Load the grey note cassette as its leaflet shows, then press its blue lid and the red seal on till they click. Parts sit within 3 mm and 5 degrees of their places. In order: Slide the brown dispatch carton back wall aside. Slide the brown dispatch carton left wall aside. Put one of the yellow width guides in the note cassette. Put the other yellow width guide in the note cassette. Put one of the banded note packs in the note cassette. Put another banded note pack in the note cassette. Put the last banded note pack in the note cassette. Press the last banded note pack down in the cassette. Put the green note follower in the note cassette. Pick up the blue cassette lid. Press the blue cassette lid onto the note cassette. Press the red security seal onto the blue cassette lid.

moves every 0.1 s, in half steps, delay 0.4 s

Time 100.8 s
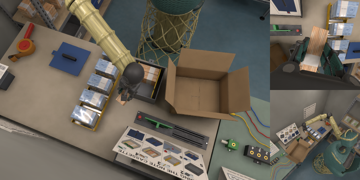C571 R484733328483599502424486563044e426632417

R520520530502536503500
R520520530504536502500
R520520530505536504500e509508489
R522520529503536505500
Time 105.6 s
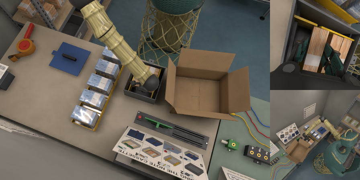C571 R503781357484593533532474591049e445648398

R504480509
R502476506
R502478503
R501484502
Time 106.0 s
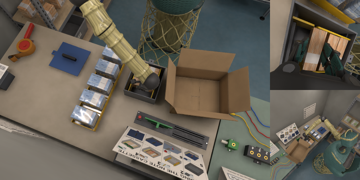C571 R504778358484593532532474591049e445646399

hold
hold
hold
R501486497498500497460
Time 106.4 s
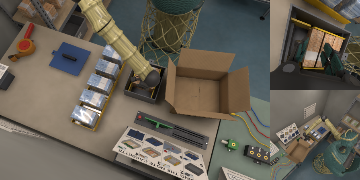C571 R504773359484593532532474591049e444642401

R500476493496500493460
R497484478492504484460
R495502467486506476475
R493516461484508472500
R494528466486506476500
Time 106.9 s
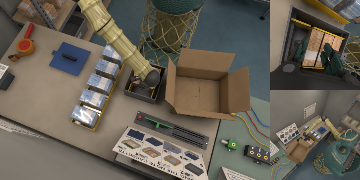C571 R504772359484593532532474591046e443641402

R498540479490504485500
R504548495
R504554502
R501554502e501538490
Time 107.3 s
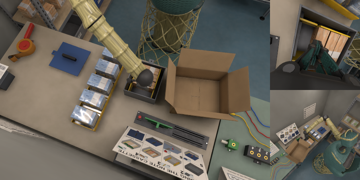C571 R503771353500597524532477592000e433644406

R498552501
R499548503
R503532508
R507514510
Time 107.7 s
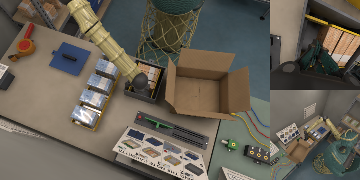C571 R503781350507598520532479592000e431652406

R507504510
R505502511
hold
hold
